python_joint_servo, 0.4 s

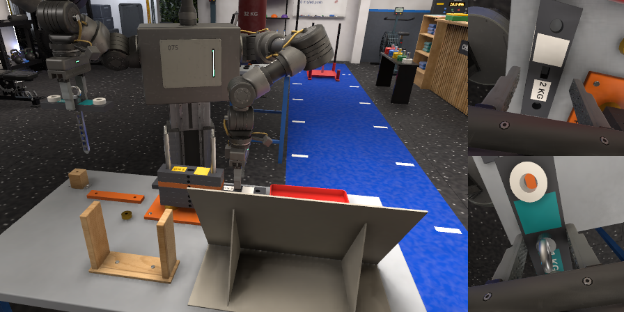R joints 147 44 -128 122 -74 35 90, 425 -336 327, 0 0 -100, 93 -36 0, 50. L joints 101 12 -120 113 -60 -1 77, 446 107 55, 0 0 -100, 93 -36 0, 65. Torso joints 775. Base. Camera 1349 -108 591, -88 19 -44, 21 98 1
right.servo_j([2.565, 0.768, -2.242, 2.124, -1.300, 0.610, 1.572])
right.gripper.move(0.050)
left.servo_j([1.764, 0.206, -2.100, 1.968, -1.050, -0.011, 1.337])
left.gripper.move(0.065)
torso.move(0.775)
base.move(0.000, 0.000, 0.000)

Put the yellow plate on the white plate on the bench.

right.servo_j([2.576, 0.765, -2.240, 2.120, -1.307, 0.622, 1.567])
right.gripper.move(0.040)
left.servo_j([1.986, 0.186, -1.970, 2.011, -1.117, 0.235, 1.425])
left.gripper.move(0.068)
torso.move(0.774)
